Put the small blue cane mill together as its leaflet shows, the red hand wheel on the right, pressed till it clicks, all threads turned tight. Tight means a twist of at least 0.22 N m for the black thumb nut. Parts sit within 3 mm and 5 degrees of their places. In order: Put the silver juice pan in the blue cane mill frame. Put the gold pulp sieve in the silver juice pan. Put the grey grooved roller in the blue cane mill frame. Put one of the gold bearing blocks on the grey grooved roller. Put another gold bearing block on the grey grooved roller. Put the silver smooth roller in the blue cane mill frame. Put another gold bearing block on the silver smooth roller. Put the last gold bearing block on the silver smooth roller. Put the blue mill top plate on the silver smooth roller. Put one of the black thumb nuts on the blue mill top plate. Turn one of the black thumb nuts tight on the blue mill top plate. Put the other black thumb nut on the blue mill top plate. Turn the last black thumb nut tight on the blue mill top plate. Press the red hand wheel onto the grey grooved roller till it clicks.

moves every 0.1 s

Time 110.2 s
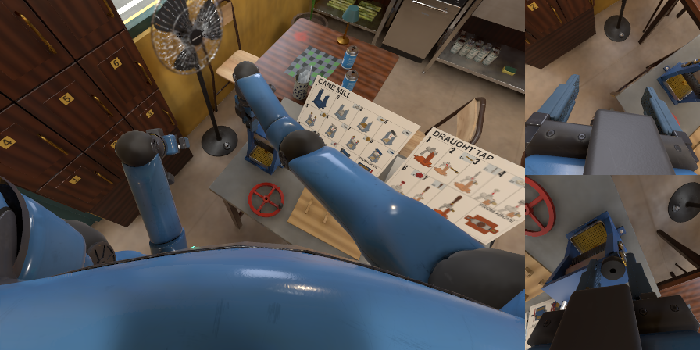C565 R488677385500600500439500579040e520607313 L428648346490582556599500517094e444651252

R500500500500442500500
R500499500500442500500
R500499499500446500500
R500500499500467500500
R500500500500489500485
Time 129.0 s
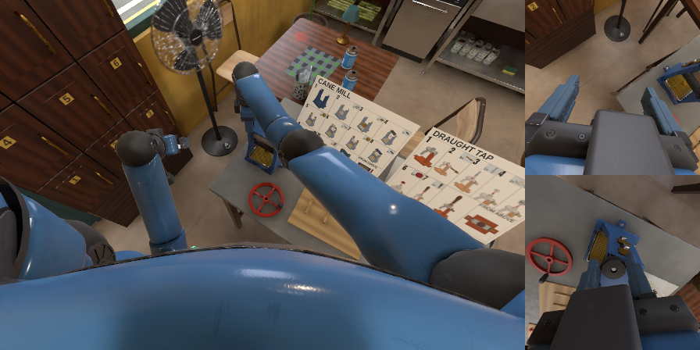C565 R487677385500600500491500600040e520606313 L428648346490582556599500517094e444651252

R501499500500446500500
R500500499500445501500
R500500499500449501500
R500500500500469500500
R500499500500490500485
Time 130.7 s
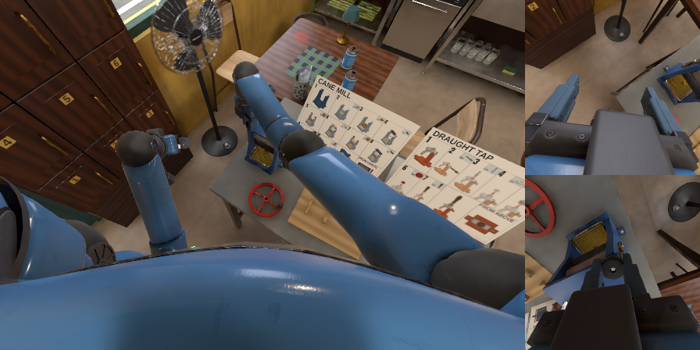C565 R487677385499600500448500586031e520607313 L428648346490582556599500517094e444651252

R500500500500554500500
R500500499500555499500
R501500499500555499500
R501499498500555500500
R501499498500555500500
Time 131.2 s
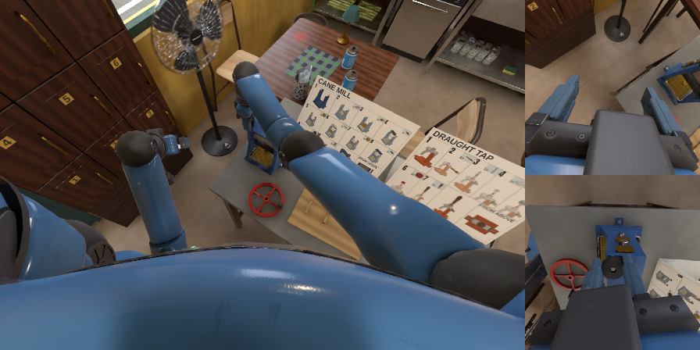C565 R488677385499600500549500587031e520607312 L428649345490582556599500517094e444651252

R500499498499554500500
R500499498499554500500
R500499497499555500500
R500499497499555500500
R499499497499555500500
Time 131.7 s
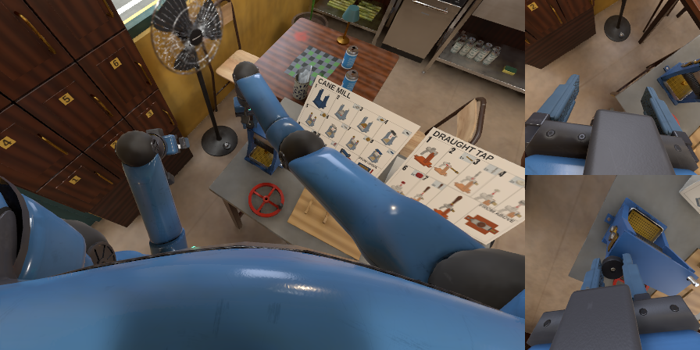C565 R488677385500600501600500500031e520607312 L428649345490582556599500517094e444651252

R499499497499555500500
R499499497499554500500
R498499497499554500500
R498499497499555500500
R498499497499555500500
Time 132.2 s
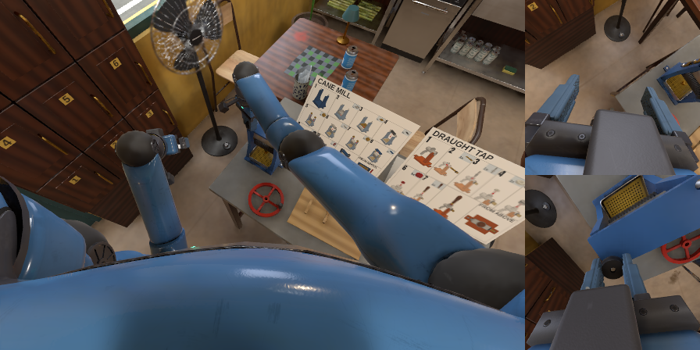C565 R488677385500600500558500419031e520607313 L428648346490582556599500517094e444651252

R498499498500555501500
R497499498500551501500
R497499498500531501500
R497499499500511501500
hold
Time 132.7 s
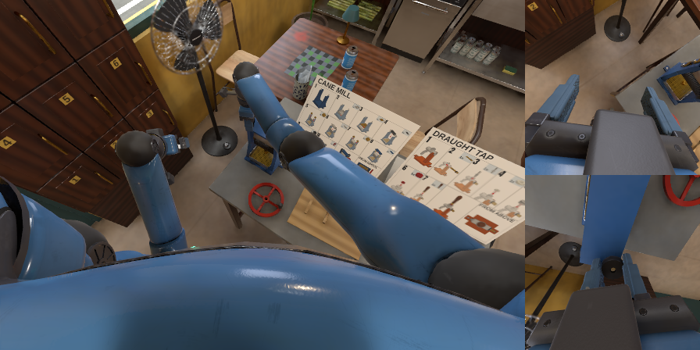C565 R488677385500600500483500401031e520607312 L428648346490582556599500517094e444651252

hold
R497499499500502501513
hold
hold
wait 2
R499499500500500500500
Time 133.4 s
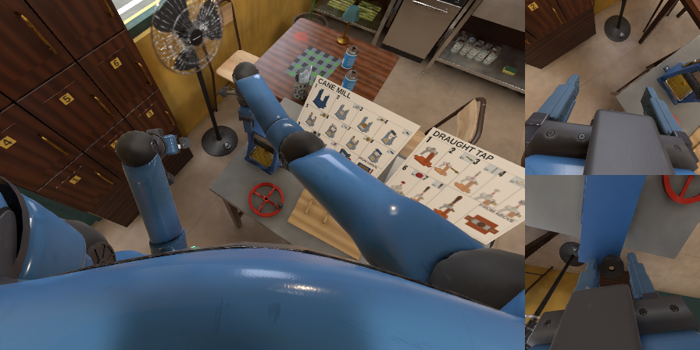C565 R487677385500600500481500402044e520607312 L428648346490582556599500517094e444651252

R500497500
R500488500
R502476499
R507463497500499500500
R515458492500496500503
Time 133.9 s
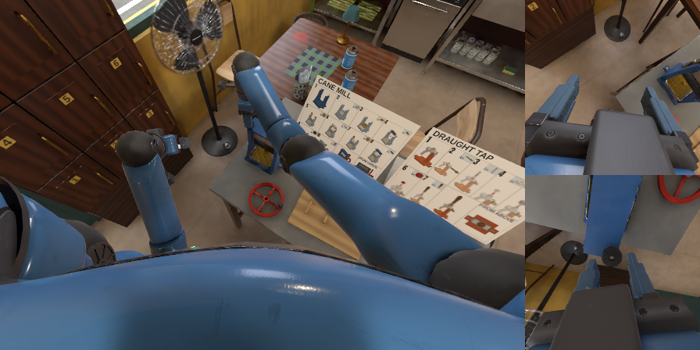C565 R489666384500600500482500402044e521610311 L428648346490582556599500517094e444651252

R530473484499492500500
R544495478499489500500
R551512476502487500500
R551521475504487501500
R550524475503487500500
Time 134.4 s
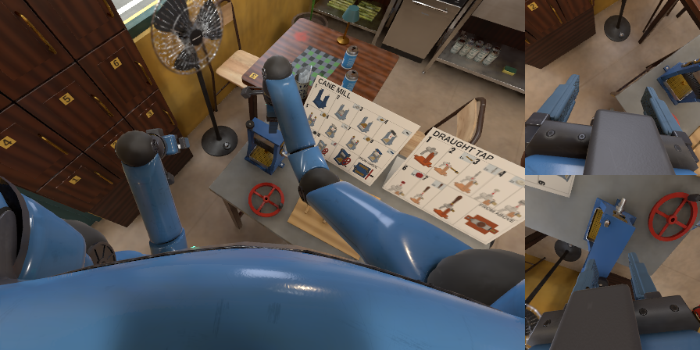C565 R511664373498600504502504400047e534630298 L428648346490582556599500517094e444651252

R549524475501487499500
R548524476500487498500
R548523476499487498500
R548523476497487498500
R549523476496488499500
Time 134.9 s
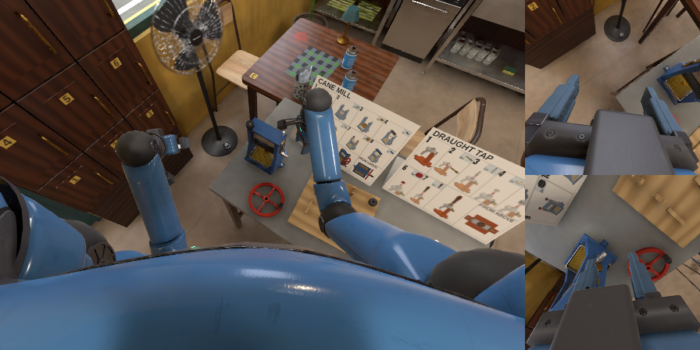C565 R535676360499600504525504403047e547642281 L428648346490582556599500517094e444651252

R549523476497488499500
R548523476498487499500
R548523476499487499500
R548522476500488499500
R548522476500488499500
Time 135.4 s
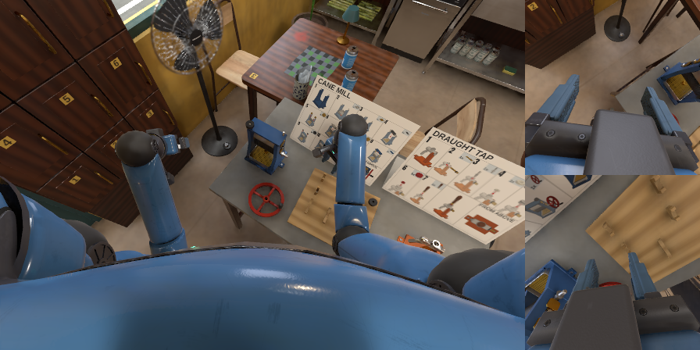C565 R565690345499600500550501413047e555647267 L428648346490582556599500517094e444651252

R548523476500487500500
R548523476500487500500
R548522476500487499500
R549522477500488499500
R548523477500488499500
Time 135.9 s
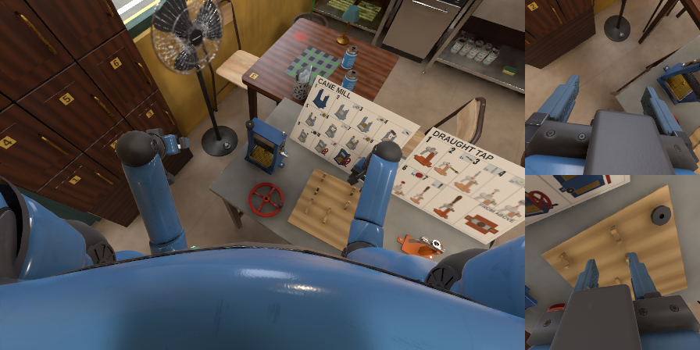C565 R589702332499600500568501427047e559649258 L428648346490582556599500517094e444651252

R545521478500488499500
R541519480499489499500
R531514485500492499500
R521509491500495499500
R510504496
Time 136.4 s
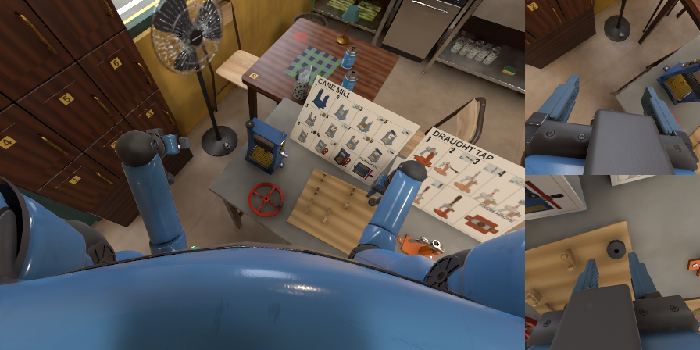C565 R611712321499600500581501442047e563649257 L428648346490582556599500517094e444651252

hold
R500499500
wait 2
R500500500
hold
R500500501
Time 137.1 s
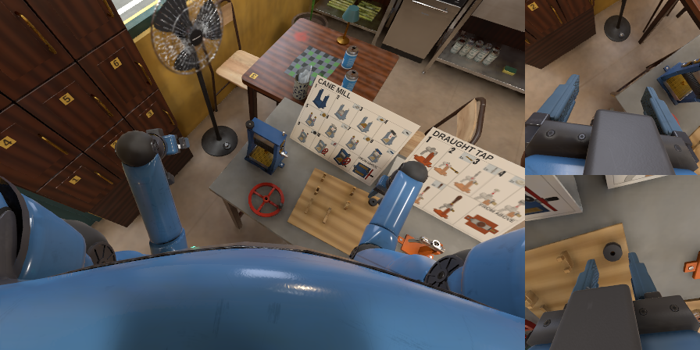C565 R612712321500600500581500442047e564649257 L428648346490582556599500517094e444651252

hold
hold
hold
R500507499500499500500
R500515499
R500518499
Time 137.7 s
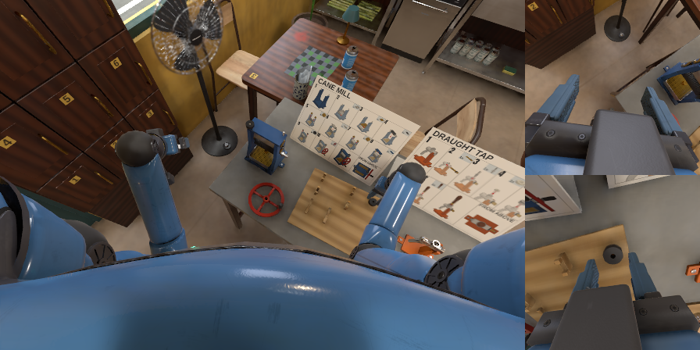C565 R612716321500600500582500443047e564649258 L428648346490582556599500517094e444651252

R500518500
R500517500
R500513500
R500506500
R500501500
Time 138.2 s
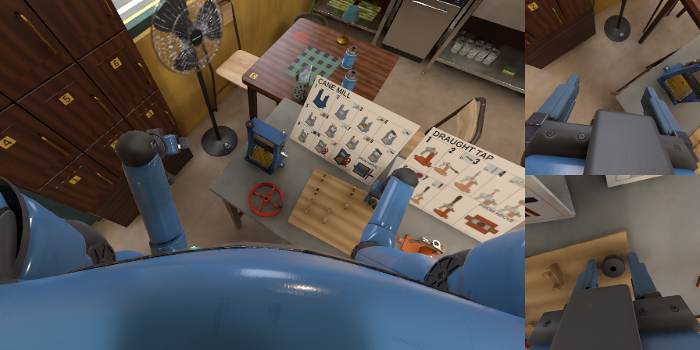C565 R612724321500600500582500443047e565649258 L428648346490582556599500517094e444651252

hold
R500500500500500500460
R500500500500500500460
R500499500500500500460
hold
R500500500500500500467
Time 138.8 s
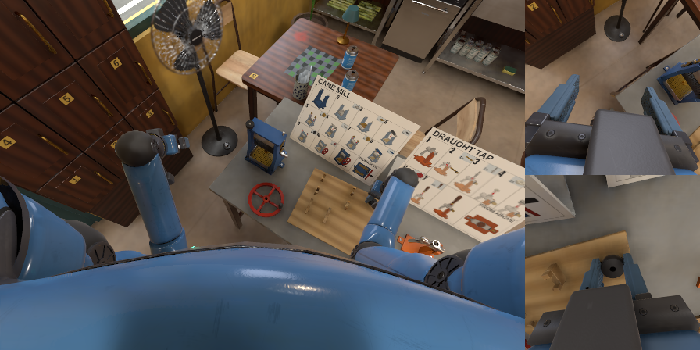C565 R612724321500600500582500443033e565649258 L428648346490582556599500517094e444651252

hold
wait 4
R498488501500498500500
R494477503500494500500
R484473509500482500500
R473474514500471500500
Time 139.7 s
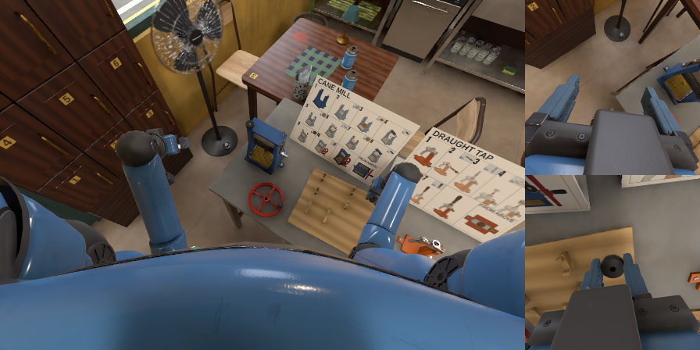C565 R608715323500600500589500454033e563649258 L428648346490582556599500517094e444651252

R468477517500465501500
R467480519500463501500
R467481520500462500500
R466481519500462500500
R466481519500463501500
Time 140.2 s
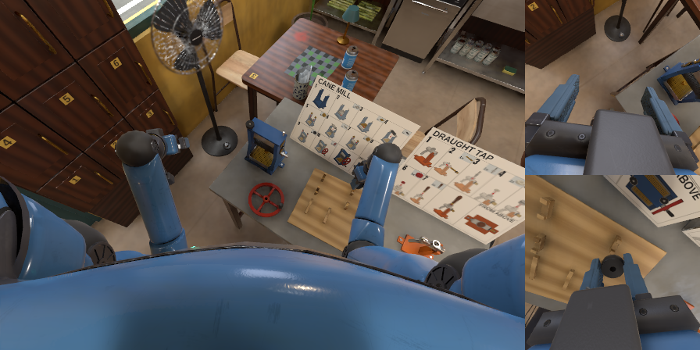C565 R590704334501600500597499524033e559649260 L428648346490582556599500517094e444651252

R466481519500463501500
R466481518500462501500
R466481519500462500500
R467482519500463500500
R467481519500463501500
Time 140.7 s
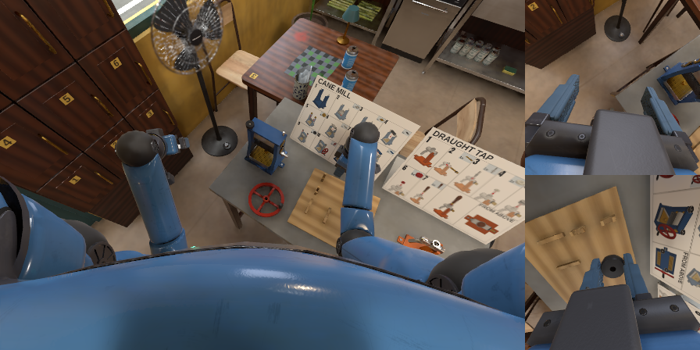C565 R571693345501600500556500583033e556647267 L428648346490582556599500517094e444651252

R466481518500462501500
R466481519500462500500
R466481519500462500500
R466481519500462501500
R467481519501463501500
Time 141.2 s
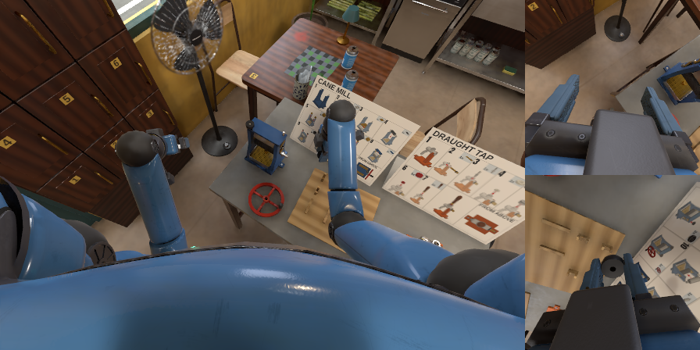C565 R552683356500600500485500599033e552643278 L428648346490582556599500517094e444651252

R467481519501463500500
R467481518502462500500
R466481518503462500500
R466480519503463500500
R467480519502463500500
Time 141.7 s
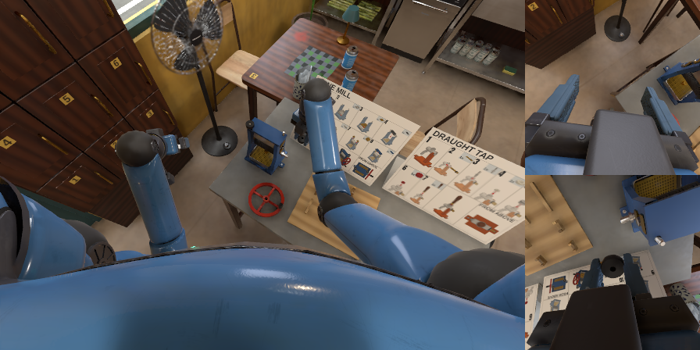C565 R534672367500600503423498564033e545637289 L428648346490582556599500517094e444651252

R467481519501463499500
R468484518500465499500
R477494512498474499500
R487506506497485499500
R495511503498494500500
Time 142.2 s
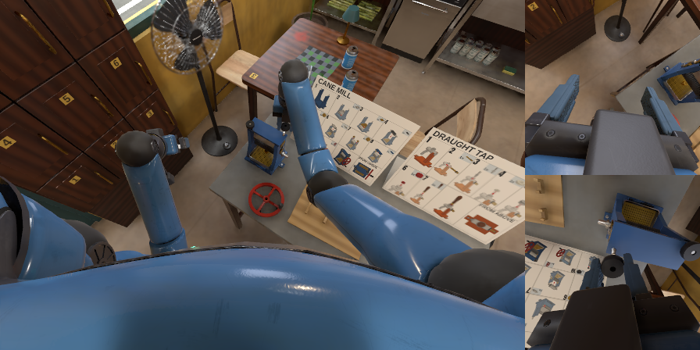C565 R520668375500600501401500514033e538629299 L428649346490582556599500517094e444651252

R500510501
R501506500
hold
hold
hold
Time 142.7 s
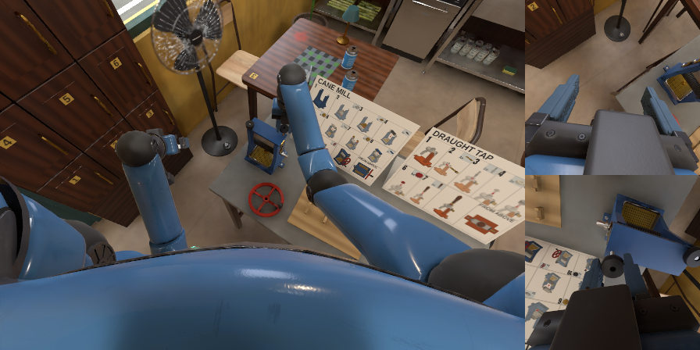C565 R519671375500600500401500513033e538629299 L428648346490582556599500517094e444651252

hold
R500501499
R501502498
R501504499
R500506499
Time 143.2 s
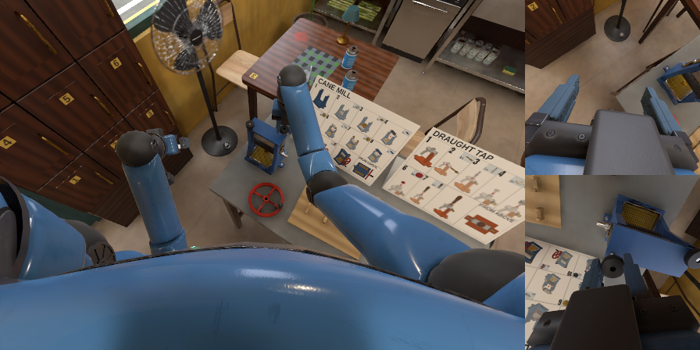C565 R519671375500600500401500513033e538630299 L428648346490582556599500517094e444651252

R500507499
R500506500
R500507500
hold
hold
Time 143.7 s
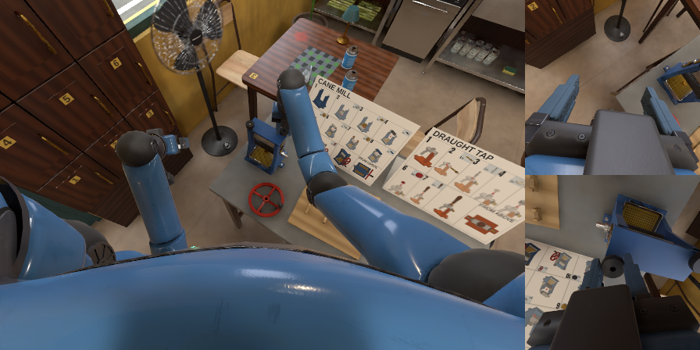C565 R519674375500600500401500513033e538630298 L428649346490582556599500517094e444651252

hold
hold
hold
R500504499
R500508499500504500500
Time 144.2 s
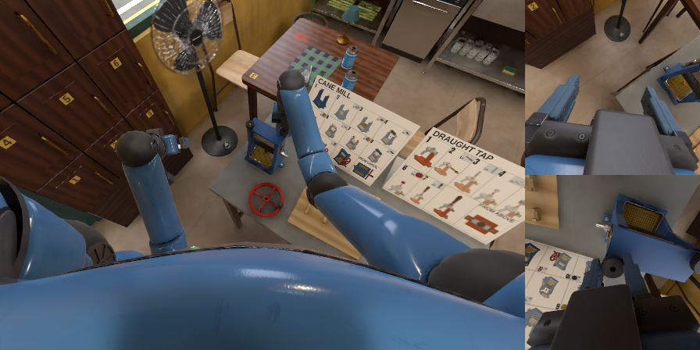C565 R520675375500600501401500514033e538630298 L428648346490582556599500517094e444651252

R500506499499524500500
R500505499499546500500
R500505499499557500500
R500505499499559500500
R500505498500558500500
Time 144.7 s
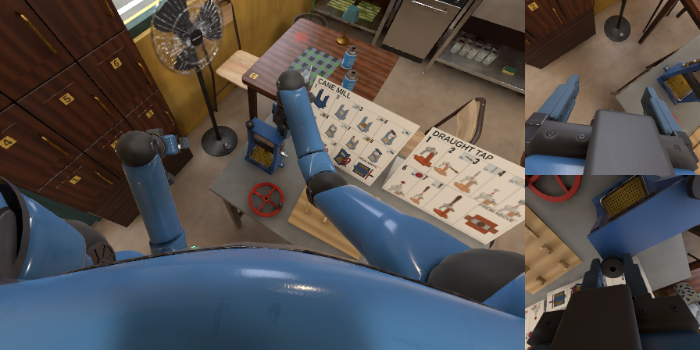C565 R520676375500600500451500587033e538630299 L428648346490582556599500517094e444651252

R500505498500558500500
R500505498499559501500
R500505498499559501500
R500505498499559500500
R500505498499559500500
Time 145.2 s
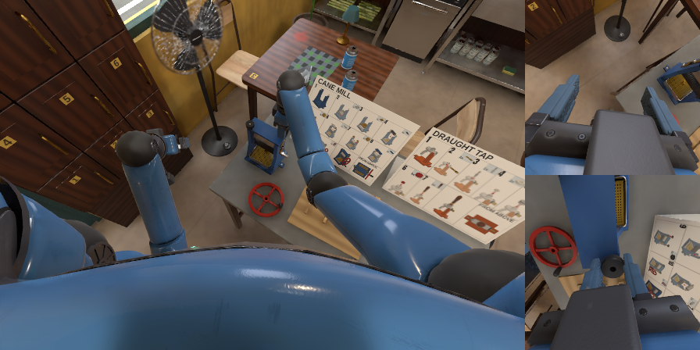C565 R519676375500600500558500582033e538630299 L428648346490582556599500517094e444651252

R500505498499558500500
R500504498499558500500
R500504498500559500500
R500504498500559500500
R500504498499559501500
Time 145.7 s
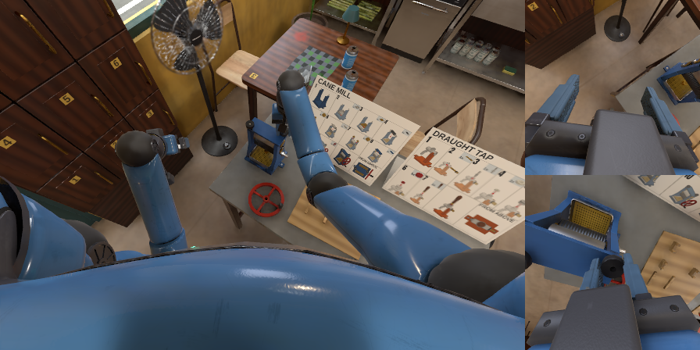C565 R520676375500600501599500484033e538630298 L428648346490582556599500517094e444651252

R500504498499559501500
R499504498499559500500
R499504498499558500500
R499504498500558501500
R499504498500558500500
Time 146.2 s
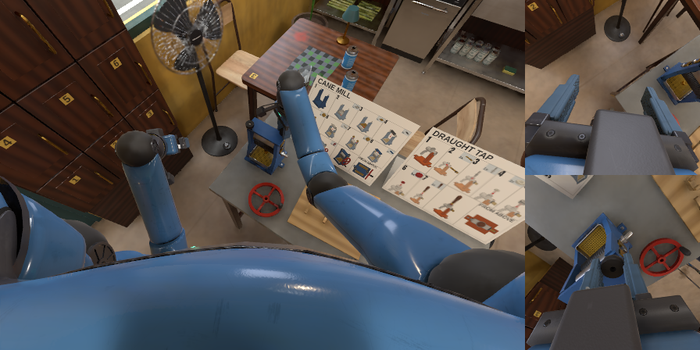C565 R519676375500600501528500404033e538630298 L428648346490582556599500517094e444651252

R499504498499559500500
R499504498500559501500
R499504498500559501500
R499504498499554500510
R499504498499533500507
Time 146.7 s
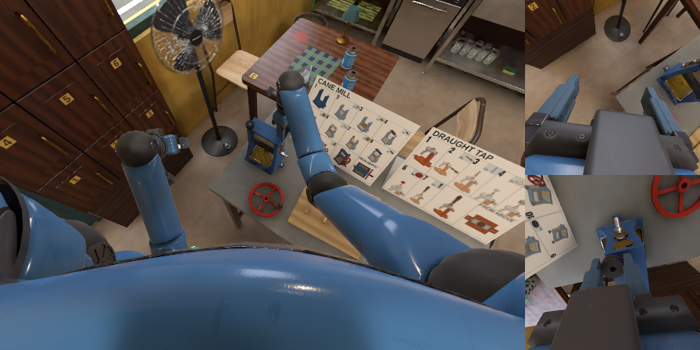C565 R519676375500600500432500427033e538630298 L428648346490582556599500517094e444651252

R499504498500512500500
hold
hold
R500500500
R500499500500496501500
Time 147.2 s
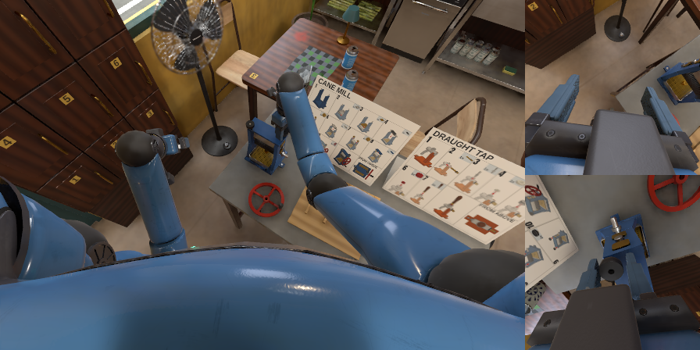C565 R519677375500600500429500430040e538630298 L428648346490582556599500517094e444651252

R501499500500475501500
R501499500500453500500
R500500500500444500500
R499500500500442500500
R500500500500442500500
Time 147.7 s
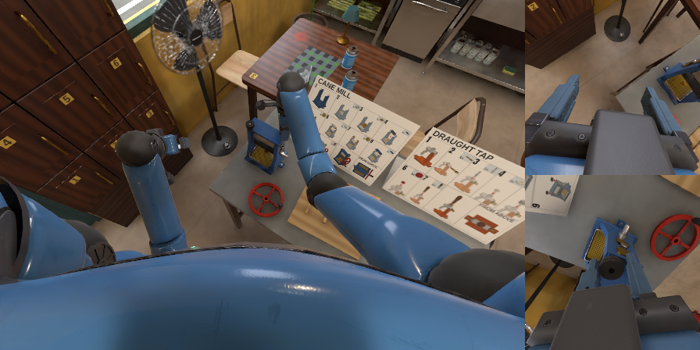C565 R519677375500600500514500401040e538630298 L428648346490582556599500517094e444651252

R500500500500442500500
R500500500500442500500
R500499500500442500500
R500499499500442500500
R500500499500443500500
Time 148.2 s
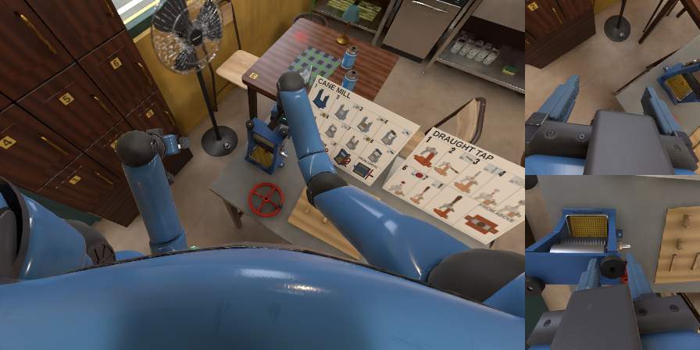C565 R519677375500600500595500469040e538630298 L428648346490582556599500517094e444651252

R500500500500442500500
R500500500500442500500
R500500500500442500500
R500500500500442500500
R500500500500442500500
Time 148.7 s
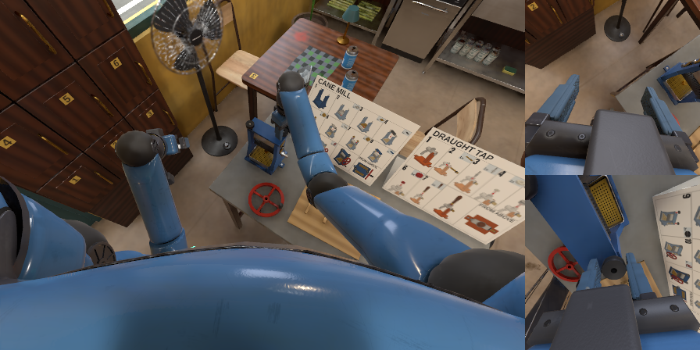C565 R519677375500600500577500564040e538630298 L428648346490582556599500517094e444651252

R500500500500442500500
R500499500500442500500
R500499499500442500500
R500500499500442500500
R500500500500442500500
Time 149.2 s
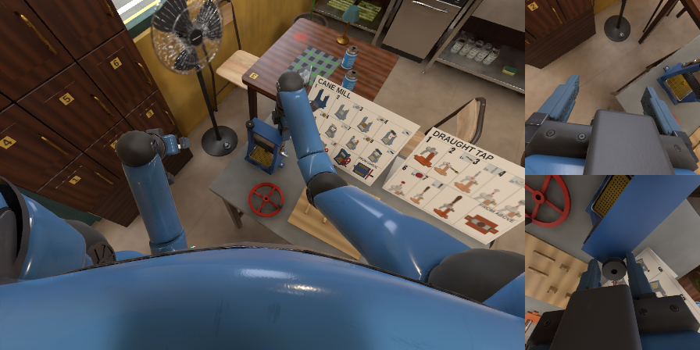C565 R519677375500600500465500594040e538630298 L428648346490582556599500517094e444651252

R500500500500442500500
R500500500500442501500
R500500500500442501500
R501499500501446500500
R501499500501467500500
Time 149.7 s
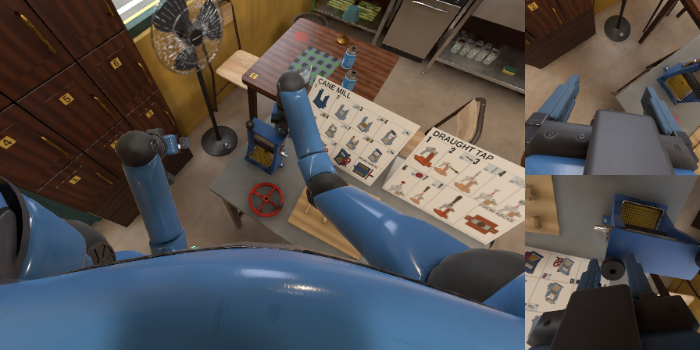C565 R519677375500600500401500517040e538630298 L428648346490582556599500517094e444651252

R500500499500489500485
hold
hold
hold
hold
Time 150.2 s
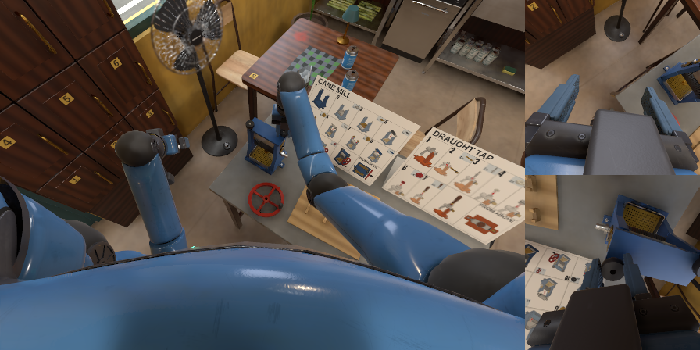C565 R519677375500600500401500513032e538630298 L428648346490582556599500517094e444651252

hold
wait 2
R500500500500525500490
R500500500500550500500
R500500500500557500500
R500500500500558500500
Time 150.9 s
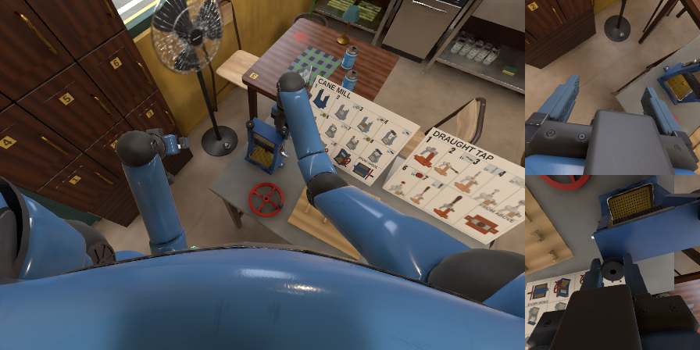C565 R519677375500600500433500575032e538630298 L428648346490582556599500517094e444651252

R501500500500558500500
R501500499500558500500
R501500499500558500500
R501499499500558500500
R501499498500558500500
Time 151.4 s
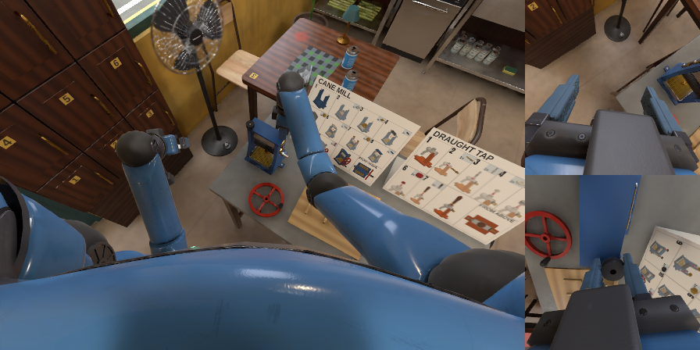C565 R519677375500600500538500593032e538630298 L428649346490582556599500517094e444651252

R501499498500558500500
R501499498499558500500
R501499497499558500500
R500499497500558500500
R500499498500558500490
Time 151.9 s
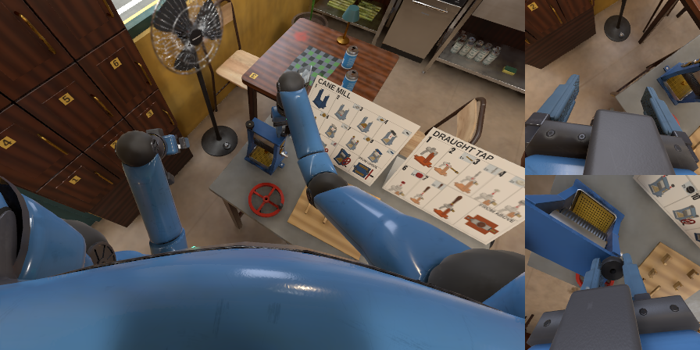C565 R519677375500600500600500506031e538630298 L428648346490582556599500517094e444651252

R500499498500558500490
R500499498500558500490
R500499498500558500500
R499499498500558500500
R499499498500558500500
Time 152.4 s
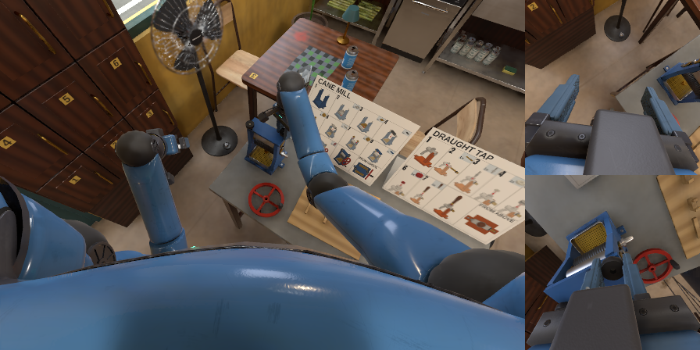C565 R519677375500600500549500413031e538630298 L428648346490582556599500517094e444651252

R499499498500558500500
R499499498500558500500
R499499498500558500500
R499499498500558500500
R499499498500554500510
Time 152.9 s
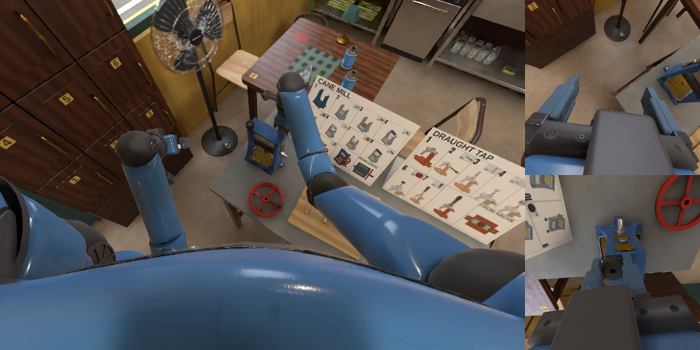C565 R520677375500600500443500418031e538630298 L428648346490582556599500517094e444651252

R499499498500533500509
R499499499500511500500
hold
R500499499500496500500
R500499499500475500500
